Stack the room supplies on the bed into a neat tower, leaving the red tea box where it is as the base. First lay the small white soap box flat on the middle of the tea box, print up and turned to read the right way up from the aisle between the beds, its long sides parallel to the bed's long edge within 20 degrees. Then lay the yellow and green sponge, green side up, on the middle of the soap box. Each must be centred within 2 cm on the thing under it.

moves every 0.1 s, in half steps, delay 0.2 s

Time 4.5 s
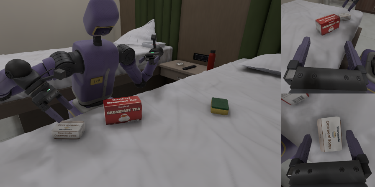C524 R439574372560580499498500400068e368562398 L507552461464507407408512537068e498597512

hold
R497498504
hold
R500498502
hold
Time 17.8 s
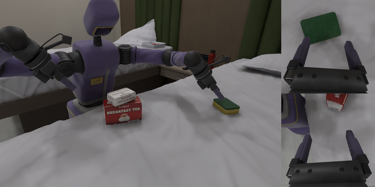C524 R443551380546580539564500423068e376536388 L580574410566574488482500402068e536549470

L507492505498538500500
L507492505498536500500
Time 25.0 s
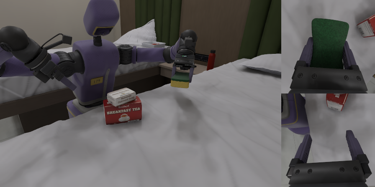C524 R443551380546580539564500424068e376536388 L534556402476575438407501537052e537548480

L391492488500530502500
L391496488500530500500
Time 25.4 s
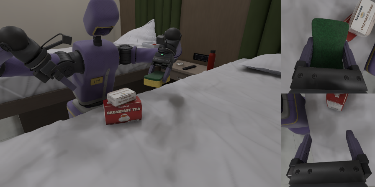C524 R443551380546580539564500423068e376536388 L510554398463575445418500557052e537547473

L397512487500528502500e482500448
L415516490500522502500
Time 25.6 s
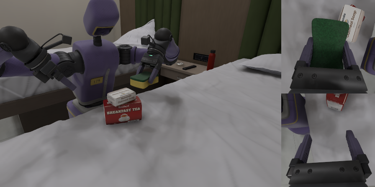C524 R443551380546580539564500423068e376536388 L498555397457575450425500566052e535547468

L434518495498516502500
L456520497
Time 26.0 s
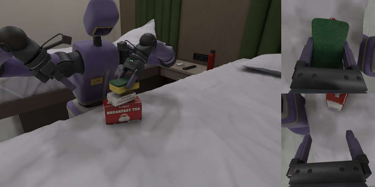C524 R442551380546580539564500423068e376536388 L481559394450575456435501576052e532547459

L494512501
hold
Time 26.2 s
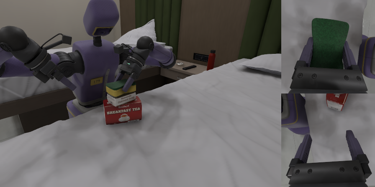C524 R443551380546580539564500423068e376536388 L479561394449575457436500577052e531549457

hold
hold
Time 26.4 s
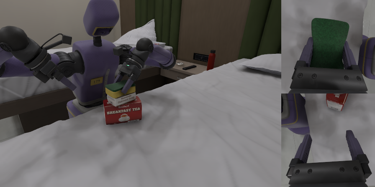C524 R443551380546580539564500423068e376536388 L479562394449574457436500577052e531550457

L500500502500500500516
hold
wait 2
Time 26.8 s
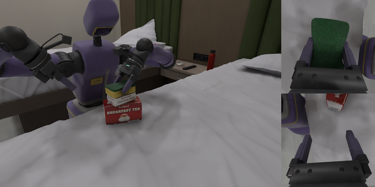C524 R442551380546580539564500423068e376536388 L479562394449574457436500577052e531550457

hold
hold
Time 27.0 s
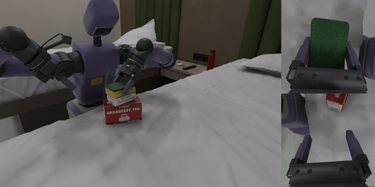C524 R442551380546580539564500423068e376536388 L479562394449575457436500577068e531550457

L501492504
L503482507
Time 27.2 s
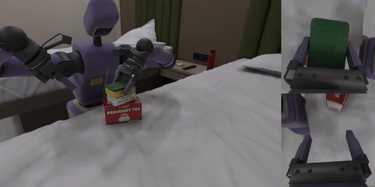C524 R443551380546580539564500423068e376536388 L479562394449575457436500577068e531550457

L507464509
L510444512
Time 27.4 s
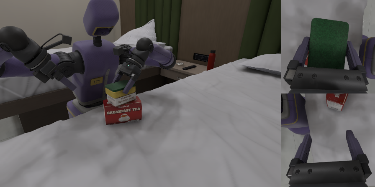C524 R443551380546580539564500423068e376536388 L479561394449575457436500577068e531549457

L513432531
L517430558
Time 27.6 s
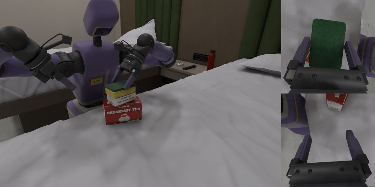C524 R443551380546580539564500423068e376536388 L480557395449575457436500577068e531548457

L518438572
L518450574
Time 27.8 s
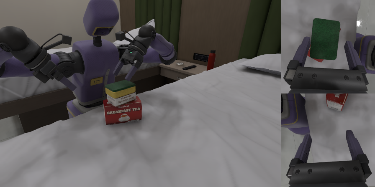C524 R442551380546580539564500423068e376537388 L482549399449574457436500577068e532544458

L514462561
L509472540
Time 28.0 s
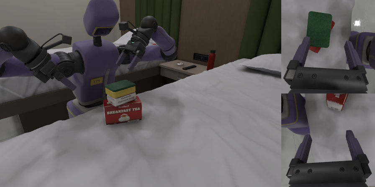C524 R443551380546580539564500423068e376536388 L483544405449574457436500576068e533541463

L505484521
L500494510
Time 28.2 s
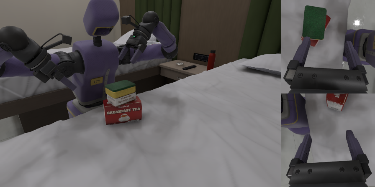C524 R443551380546580539564500423068e376537388 L485539413449574457436500576068e535539468

L499498504
hold
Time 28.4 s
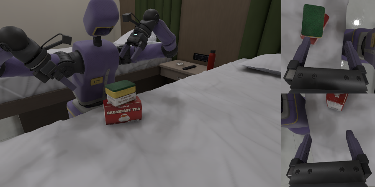C524 R442551380546580539564500423068e376537388 L486537414449574457436500576068e535538469

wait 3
L504500503
hold
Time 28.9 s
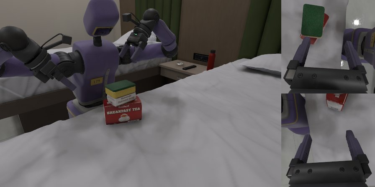C524 R443551380546580539564500423068e376537388 L486537414449575457436500577068e535538469

L502498502
hold
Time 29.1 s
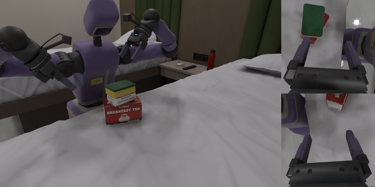C524 R443551380546580539564500423068e376537388 L486538414449575457436500577068e535538469

hold
hold
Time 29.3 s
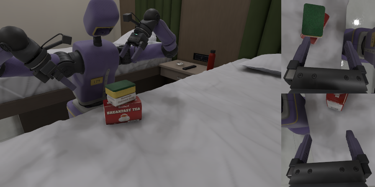C524 R443551380546580539564500423068e376537388 L486537414449575457436500577068e535538469

hold
hold
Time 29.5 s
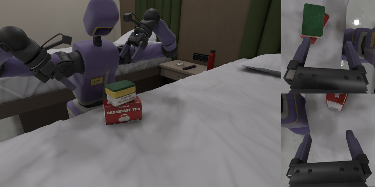C524 R442551380546580539564500423068e376537388 L486537414449575457436500577068e535538469

hold
hold
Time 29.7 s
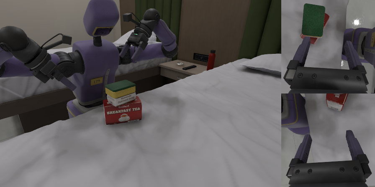C524 R443551380546580539564500423068e376537388 L486537414449575457436500577068e535538469

hold
hold
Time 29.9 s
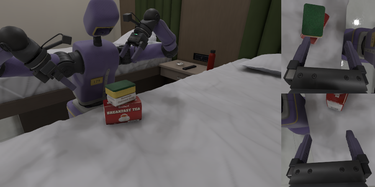C524 R443551380546580539564500423068e376537388 L486537414449575457436500577068e535538469

done
